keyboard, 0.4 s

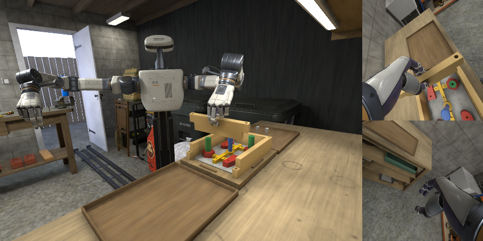R -618 182 744, -1 100 1, 50 1 -87, 38, tips 15 20 125, 24 73 125, 7 73 125, -10 40 66, -22 39 60. L 129 173 660, 7 98 21, 59 -20 78, 14, tips 15 -31 124, 23 -60 126, 5 -60 125, -10 -42 56, -22 -41 51. Base. Camera 384, -1 24 97, 100 4 0

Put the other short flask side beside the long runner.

L> a30 f59 s25 i1 e7 x14
